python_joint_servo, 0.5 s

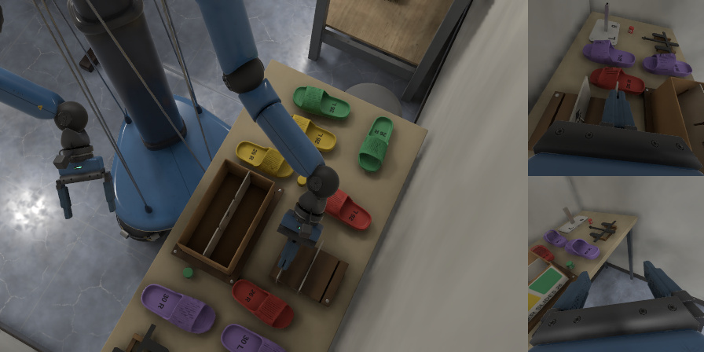R joints -43 -48 129 -63 -57 -97, 316 -224 145, 85 -22 -47, -26 -97 0, 94. L joints 11 12 79 51 -68 107, 617 154 104, 51 -64 -57, -78 -62 -1, 2. Torso joints 745. Base. Camera 779 24 1367, -29 13 -95, 41 91 0
right.servo_j([-0.743, -0.840, 2.247, -1.092, -0.992, -1.693])
right.gripper.move(0.094)
left.servo_j([0.190, 0.209, 1.385, 0.894, -1.191, 1.875])
left.gripper.move(0.002)
torso.move(0.745)
base.move(0.000, 0.000, 0.000)

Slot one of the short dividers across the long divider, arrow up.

right.servo_j([-0.744, -0.841, 2.246, -1.093, -0.992, -1.691])
left.servo_j([0.189, 0.205, 1.474, 0.870, -1.245, 1.946])
left.gripper.move(0.000)
